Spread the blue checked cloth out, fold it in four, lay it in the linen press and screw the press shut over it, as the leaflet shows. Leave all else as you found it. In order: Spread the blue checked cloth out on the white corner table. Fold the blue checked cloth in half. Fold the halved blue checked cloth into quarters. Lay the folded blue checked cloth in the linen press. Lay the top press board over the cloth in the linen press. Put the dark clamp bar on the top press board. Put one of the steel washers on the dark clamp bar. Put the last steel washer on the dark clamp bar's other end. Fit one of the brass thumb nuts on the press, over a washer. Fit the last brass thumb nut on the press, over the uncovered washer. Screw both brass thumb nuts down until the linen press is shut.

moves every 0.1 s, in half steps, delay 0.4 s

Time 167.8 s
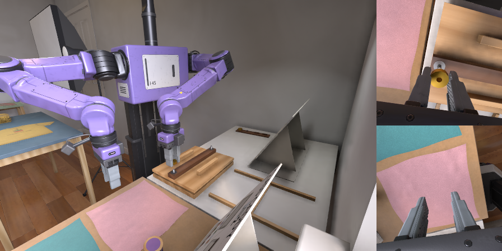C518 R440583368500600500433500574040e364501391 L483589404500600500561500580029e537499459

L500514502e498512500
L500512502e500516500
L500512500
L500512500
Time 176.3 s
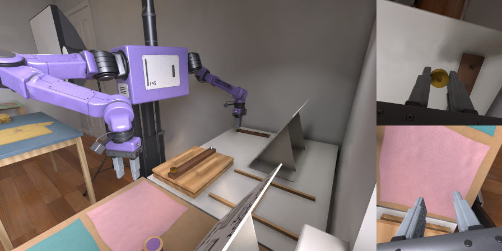C518 R452584378500600500401500511046e376496381 L577599531500600501560499580029e529516592

R548506540500416500500e563498476 L439476390
R548508540500416498500 L439476391
R546508539500416498500 L438476395
R546510539502418499500 L435476399498500500500
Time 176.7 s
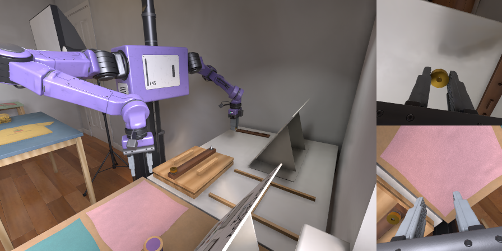C518 R461585386500600500409499458046e388493375 L566595511501600501560499580029e545512585

R546510539502418500500 L429476399
R546510539500416500500e566510491 L422476402
R544510539500418498500 L418478403
R543510537500422498500 L415478404
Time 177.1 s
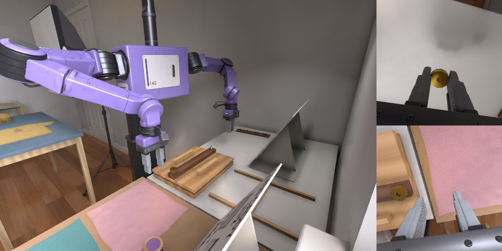C518 R471587394500600500450500413046e400493371 L553590489501600501560499580029e570496560

R536506531500436498500 L421480408
R526506522500454500500 L430488410e491486369
R515504514500472500500e518506500 L446494424e488500401
L462498444
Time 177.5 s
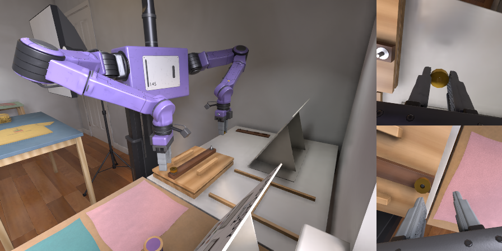C518 R479588401500600500495500400046e412495370 L540587473501600501560499580029e578485528

L479500466
hold
hold
hold
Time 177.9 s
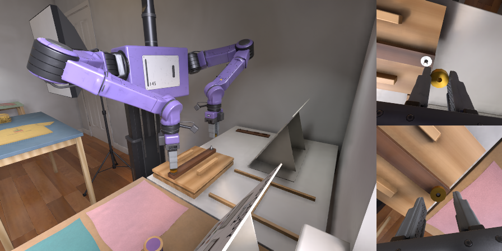C518 R483589404500600500524500403046e418495370 L528585458501600501560499580029e575483507

hold
hold
R500502500 L500502500
R500506500 L500506500
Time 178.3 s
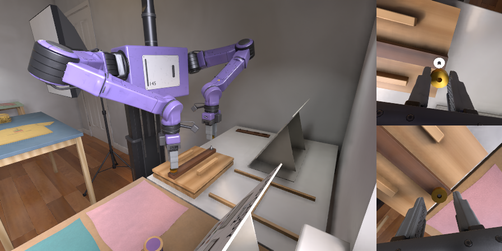C518 R483589405500600500524500403046e418495370 L526585455501600500560500580029e575483505

R500510500 L500510500
R500514500 L500512500
R500514500 L498512500
R500514500 L498512500
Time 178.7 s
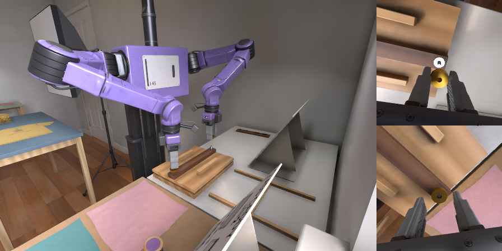C518 R483590405500600500524500403046e418496370 L526585455501600500560500580029e575484505

R500512500 L498512500
R498514500 L500512500
R500514500 L500512500
R500514500 L500514500
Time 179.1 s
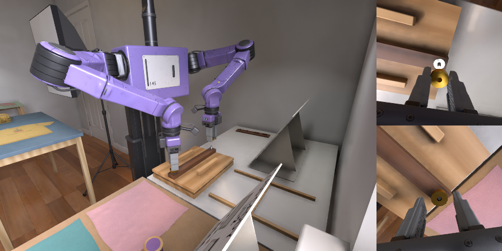C518 R483592405500600500524500403046e419497370 L526588455501600500560500580029e575485504

R500512500 L500514500
R500512502 L500512502
R500512502 L500512502
L500512500
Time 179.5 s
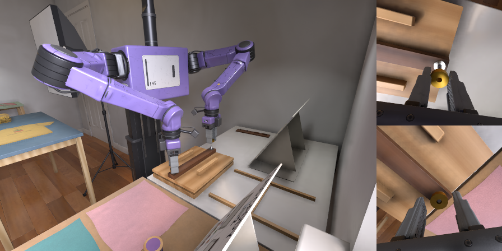C518 R483595404500600500524500403046e420498370 L526590455501600500560500580029e575486503

L500512500
L500512500
L500514500e502516500
L500514500
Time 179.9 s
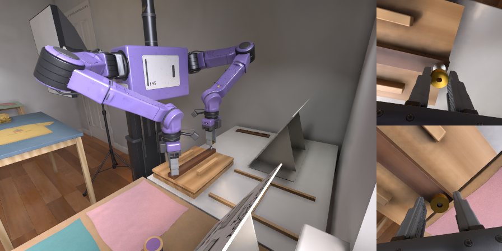C518 R483597405500600500524500403046e420499370 L526593455501600500560500580029e575488502

L500512500
L500512500
L500512500
hold
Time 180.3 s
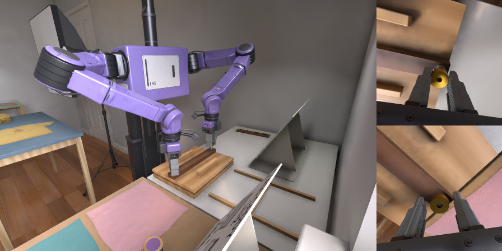C518 R483597405500600500524500403046e420499370 L526595455501600500560500580029e575490501

L500502500
hold
hold
R500500498500544500460e498500500 L500500500500542500500
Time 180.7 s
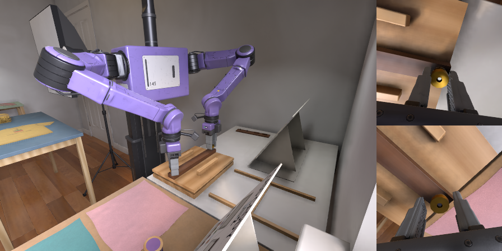C518 R483597405500600500524500403046e420499370 L526597455501600500560500580029e575492501

R500500500500590500460 L500500500500586500500
R500500500500620498471e498500500 L500500500500614500500e501502502
R500500500500626500500 L500500500500618500500
R500500500500626500500e499500498 L500500500500620500500e501502502
R500500502500626500500 L500500500500620500500
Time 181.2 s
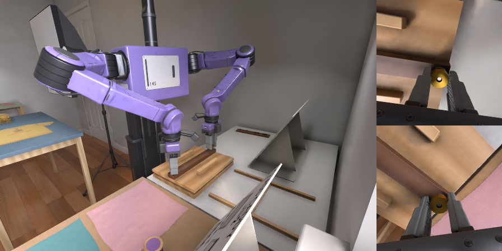C518 R483597404500600500499500400029e420499370 L526597455501600500577500563029e575491501

R500500502500626500500e499498498 L500500500500620500500e501500502
R500500502500626500500 L500500500500618500500
R500500502500626500500e500500500 L500500500500618500500e501502502
R500500502500626500500 L500500500500620500500
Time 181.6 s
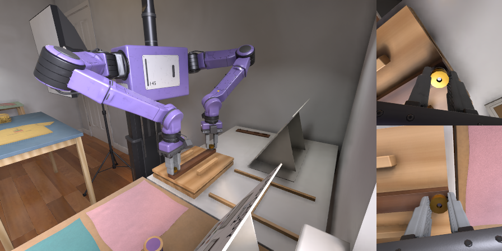C518 R483597404500600500427500432029e420499370 L526597455500600499600500491029e575491501

R500500502500626500500e500500500 L500500500500620500500e501502502
R501500502500626500500 L500500500500620500500
R501500502500626500500e500502498 L500500500500618500500e501502502
R501500502500626500500 L500500500500620500500
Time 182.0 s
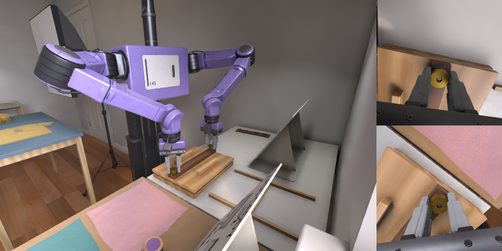C518 R483597404500600500400500507029e421498370 L526597455500600499566500425029e575491501

R501500502500626498500e500500500 L500500498500620500500e500504500
R502500500500626498500 L500500498500620500500
R502500500500626500500e502498500 L500500498500618500500e500504500
R502500500500626500500 L500500498500618500500
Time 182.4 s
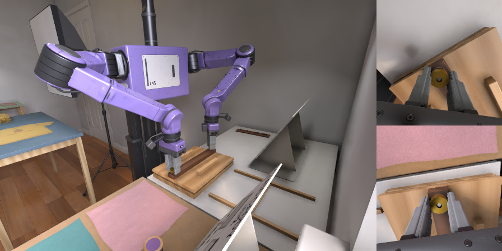C518 R483597404500600500436500577029e421498370 L526597455500600500495500400029e575491501

R502500500500626500500e502500500 L500500498500620500500e500504500
R502500500500626500500 L500500498500620500500
R502500500500626500500e500500498 L500500498500620500500e500504500
R502500500500626500500 L500500498500620500500
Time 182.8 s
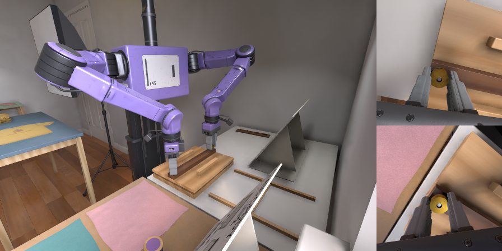C518 R483597404500600500513500599029e422497370 L526597455500600500427500432029e575491501

R502500500500626500500e502500500 L500500498500620500500e500504500
R502500500500626500500 L500500498500618500500
R502500500500626500500e502498500 L500500498500618500500e500504500
R500500500500618500500 L500500498500612500500
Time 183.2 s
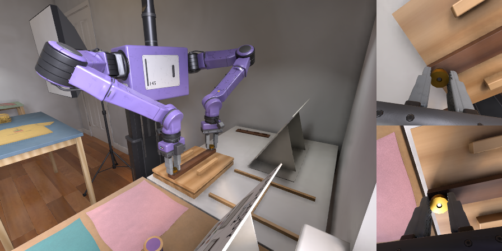C518 R483597405500600500581500559029e422496370 L526597455500600501400500503029e575492501

R500500500500582500500 L500500498500578500500
hold
R500500500500510500500
hold
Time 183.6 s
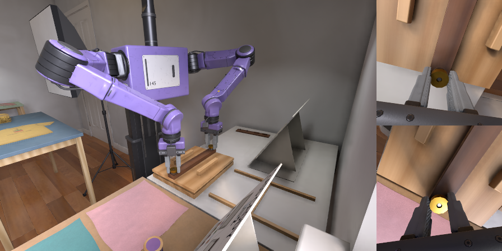C518 R483597405500600500599500483029e422496370 L526597455500600501429500571029e575492501

hold
R500500500500456500510e496508499 L500500498500456500510e501502502
R500500500500412500509 L500500498500412500509
R500500498500384500500e496508499 L500500498500382500500e501500502
R500500498500380500500 L498500501500376500500
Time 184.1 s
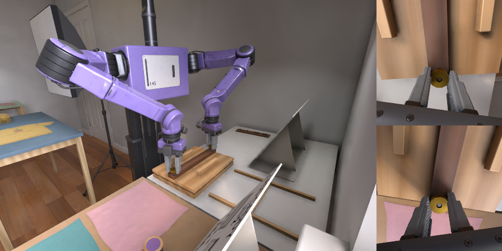C518 R483597405500600500594500466029e423495370 L526597455500600501442500581029e575491500

R500500500500380500500e496506501 L498500501500376500500e503502505
R500500502500378500500 L500500502500376500500
R500500500500378500500e499506498 L500500500500378500500e501506504
R500500500500378500500 L500500500500378498500
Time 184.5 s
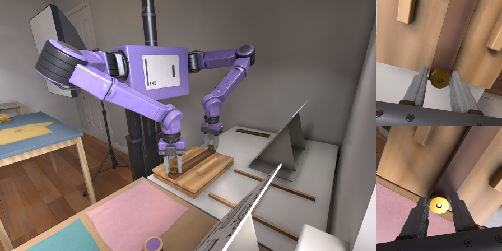C518 R483597404500600500598500519038e422496370 L526598455500600501408500540038e575491501

R500500500500378500500e496506499 L500500500500378498500e500504500
R500500500500378500500 L500500500500376500500
R500500500500378500500e497508497 L500500500500376500500e501500502
R500498500500380500500 L500500500500376500500
